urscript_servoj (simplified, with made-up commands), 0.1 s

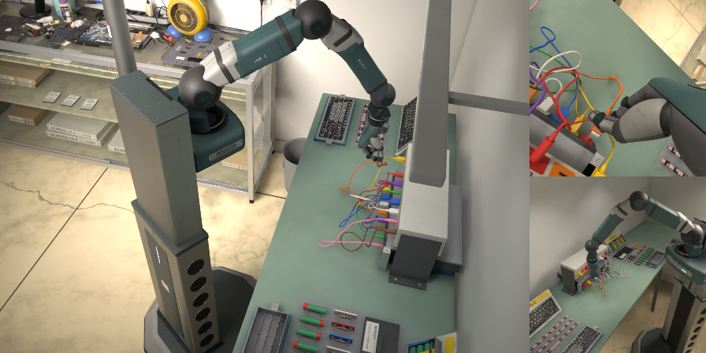R joints 26 56 88 36 -147, 549 -275 162, 31 -52 -80, -41 68 -60, 0, tips 49 45 118, 21 46 119, 6 41 64. Torso joints 838. Base. Camera -528 -981 1255, 46 56 -69, 77 -63 0
servoj([0.4575, 0.9702, 1.5438, 0.6267, -2.5728])
rq_move(255)
set_thumb([0.049, 0.045, 0.118])
set_index([0.021, 0.046, 0.119])
set_middle([0.006, 0.041, 0.064])
set_torso([0.838])
set_base([0.000, 0.000, 0.0000])

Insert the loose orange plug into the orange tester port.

servoj([0.4763, 1.0157, 1.4456, 0.6792, -2.5655])
set_thumb([0.036, 0.052, 0.118])
set_index([0.021, 0.043, 0.118])
set_base([0.000, 0.000, -0.0005])
